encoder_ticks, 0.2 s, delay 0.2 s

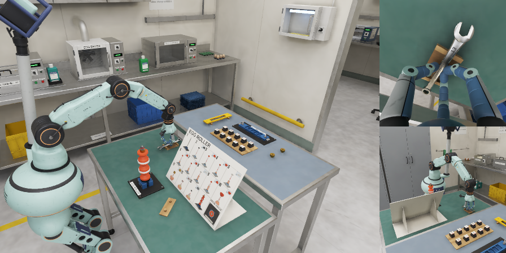R joints -3 54 67 -1 50 -89, 615 31 24, 1 -1 -100, -4 100 -1, 6, tips 0 -17 146, 5 6 142, -5 6 142. Torso joints 262. Base. Camera -50 -1179 902, 49 72 -48, 83 -56 1
2016,2664,2806,2037,2618,1037,6,0,-17,146,5,6,142,-5,6,142,262,0,0,2048

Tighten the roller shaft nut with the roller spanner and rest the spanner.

2015,2661,2806,2037,2620,1037,10,0,7,132,-14,-8,127,14,-8,126,262,0,0,2048
